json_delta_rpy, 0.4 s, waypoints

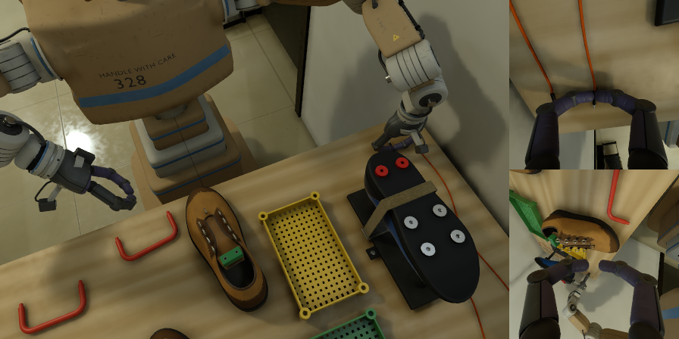R 431 -131 172, 33 55 -77, -90 -8 -44, 13, tips 0 -15 130, 0 14 130. L 492 457 -3, 0 0 -100, -19 -98 0, 0, tips 0 9 129, 0 -8 130. Base. Camera 800 -12 794, -45 15 -88, 42 91 -5

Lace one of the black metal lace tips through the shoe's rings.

{"right": {"position": {"x": 0.2, "y": 0.3, "z": 0.0}, "rotation": {"roll": 0.1, "pitch": -0.1, "yaw": 0.0}, "thumb": {"thumb_x": 0.0, "thumb_y": 0.1, "thumb_z": 0.1}, "index": {"index_x": 0.0, "index_y": 0.3, "index_z": 0.2}}, "left": {"position": {"x": -1.3, "y": -0.9, "z": 15.0}, "rotation": {"roll": 0.0, "pitch": 0.0, "yaw": 0.4}, "thumb": {"thumb_x": 0.0, "thumb_y": -2.6, "thumb_z": -0.9}, "index": {"index_x": 0.0, "index_y": 4.2, "index_z": -1.9}}, "base": {"forward": 0.1, "left": 0.2, "turn_left": 0.0}}
